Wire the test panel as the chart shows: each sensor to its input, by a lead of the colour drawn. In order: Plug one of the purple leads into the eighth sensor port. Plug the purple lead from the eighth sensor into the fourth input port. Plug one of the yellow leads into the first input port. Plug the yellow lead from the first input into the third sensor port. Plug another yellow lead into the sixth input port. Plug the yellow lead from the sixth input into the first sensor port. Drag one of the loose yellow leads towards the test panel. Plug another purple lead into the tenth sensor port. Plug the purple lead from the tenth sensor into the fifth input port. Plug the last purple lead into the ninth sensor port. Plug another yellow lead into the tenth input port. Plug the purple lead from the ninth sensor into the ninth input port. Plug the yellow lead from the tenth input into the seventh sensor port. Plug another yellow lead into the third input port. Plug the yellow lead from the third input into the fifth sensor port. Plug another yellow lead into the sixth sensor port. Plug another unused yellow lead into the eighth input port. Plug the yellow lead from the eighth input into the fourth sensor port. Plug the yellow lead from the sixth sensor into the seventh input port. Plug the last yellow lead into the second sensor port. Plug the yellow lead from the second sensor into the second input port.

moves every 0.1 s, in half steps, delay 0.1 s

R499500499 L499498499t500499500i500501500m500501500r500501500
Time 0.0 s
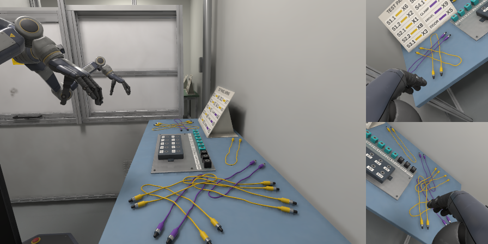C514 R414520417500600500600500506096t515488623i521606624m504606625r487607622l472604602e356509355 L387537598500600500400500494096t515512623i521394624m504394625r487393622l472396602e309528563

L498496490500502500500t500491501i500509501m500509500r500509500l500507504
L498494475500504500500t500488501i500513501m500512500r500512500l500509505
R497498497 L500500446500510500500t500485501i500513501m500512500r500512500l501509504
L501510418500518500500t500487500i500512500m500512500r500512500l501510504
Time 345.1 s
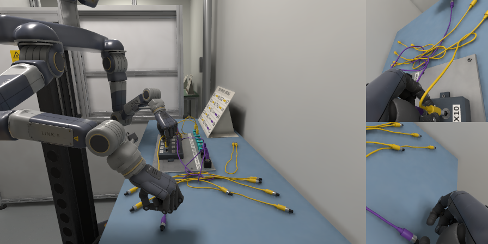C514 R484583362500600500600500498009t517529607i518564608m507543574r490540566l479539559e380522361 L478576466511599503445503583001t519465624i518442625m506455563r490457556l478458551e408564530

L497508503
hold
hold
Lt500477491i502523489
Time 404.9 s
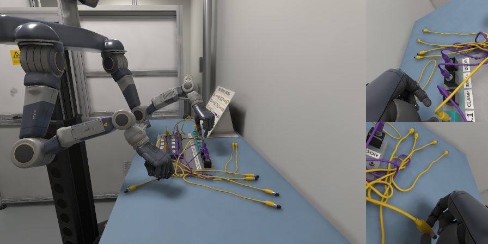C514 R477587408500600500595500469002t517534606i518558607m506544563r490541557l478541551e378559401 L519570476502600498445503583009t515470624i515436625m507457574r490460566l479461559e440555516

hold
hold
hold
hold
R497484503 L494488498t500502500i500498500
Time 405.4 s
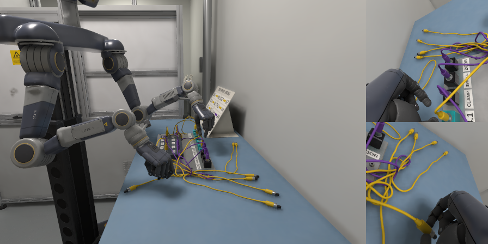C514 R477587408500600500595500469002t517534606i518558607m506545562r490543556l478541551e378558401 L519570476502600498445503583009t515470624i515436625m507457574r490460566l479461559e440555516

R499468507501500499500t501511495i502490495m500500501 L488474495501502499500
R502452515508492491500t502513493i503488493 L478460486505512491500
R506442527516482482500t502514493i503487493 L466452478508522485500
R507442538527472473500e475500502 L454446470510530480500
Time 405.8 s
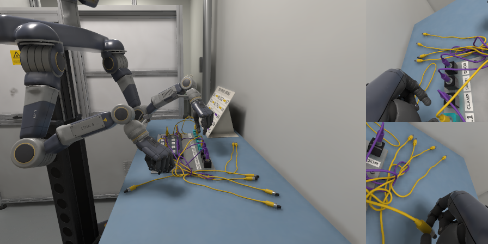C514 R478581409502600502596498472002t517535606i522557608m506545563r490543556l478541551e379558399 L517565475505600500448503585012t515472624i515434625m507456574r490460566l479461559e440554516

R510450546536466465500i498487492m500500499e463500505 L448446468513538474500
R511458547542464465500e467498501 L447450466512542471500
R514464547545462468500 L448456468510542471500
R519472548548460470500 L450460469508542470500
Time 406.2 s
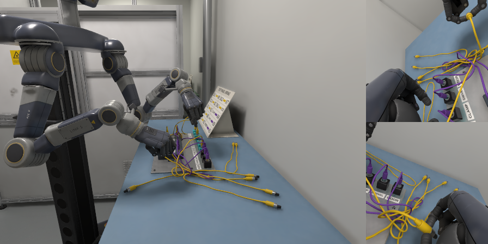C514 R481570420521593530598480493001t517535605i518558608m506545563r490543556l478541551e373558400 L507554468524597504474502596012t515472624i515434625m507456574r490460566l479461559e439555515

R522476551551462473500 L450462469505542470500
R525478557552464477500 L450464469501542469500
R526480561551464481500 L452470473498542469500
R525484562544468486500 L455476476497538473500
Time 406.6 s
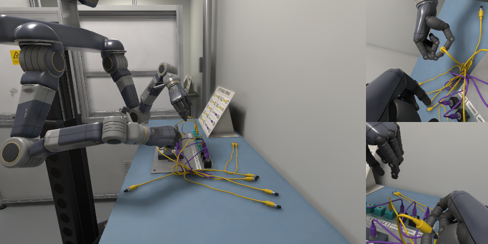C514 R486563432523570567591460510001t517535605i518558608m506545562r490543556l478541551e375557396 L497545460547588496506501600012t515472624i515434625m507456574r490460566l479461559e437556515

R522486562536476489500 L462484477496530478500
R521488561524484494500 L469496478496522483500
R518492556513492498500 L475506480496516489500
R511494542506498500500 L484514488
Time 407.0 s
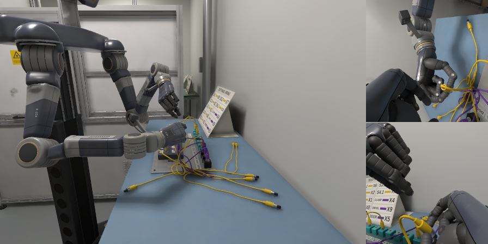C514 R490560445514549586586450515001t517535605i518558608m506545562r490543556l478541551e387557397 L490541455559579483528500596012t515472624i515434625m507456574r490460566l479461559e433558517

R506496527503500500500e511498499 L493516496499502499500
R502498515e505496497
L500502500
hold
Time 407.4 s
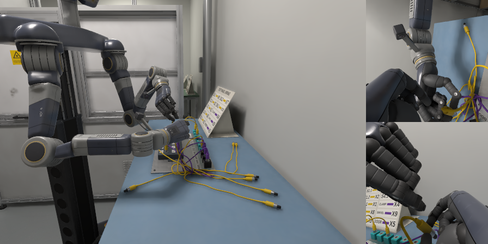C514 R493559453512546588585449515001t517535605i518558608m506545562r490543556l478541551e389556397 L487544452561576479533500594012t515472624i515434625m507456574r490460566l479461559e429559519

R497498500
hold
hold
hold
hold
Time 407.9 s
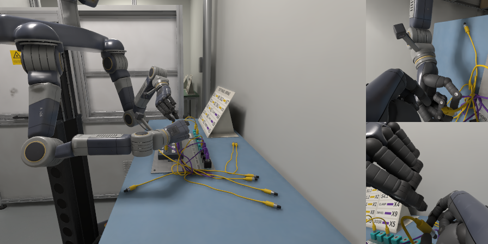C514 R493559453512546588585449515001t517535605i518558608m506545562r490543556l478541551e389556397 L488544452561576479533500594012t515472624i515434625m507456574r490460566l479461559e429559519

hold
L501508501
L503516500
L503524500
L503528500
